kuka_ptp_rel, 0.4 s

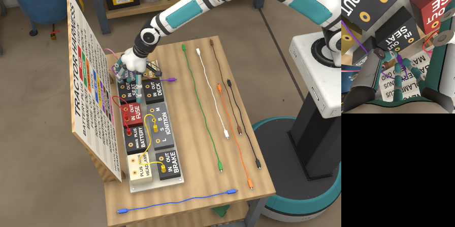R joints 13 47 81 17 23 -27, 799 -143 109, 51 0 -86, 86 0 51, 20, tips 0 -18 146, 112 -37 129, 11 14 147, -11 14 147, -110 -36 131. Torso joints 745. Base. Camera 731 747 1171, -6 -55 -84, -98 18 -5

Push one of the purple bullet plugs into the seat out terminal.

PTP_REL {A1 -0.06, A2 0.12, A3 -0.07, A4 -0.01, A5 -0.06, A6 0.03}
GRIP(4.8)
SET_middle({middle_x -1.1, middle_y -0.2, middle_z -0.2})
SET_ring({ring_x 1.0, ring_y 0.0, ring_z -0.4})
SET_little({little_x -1.6, little_y -0.1, little_z -0.7})
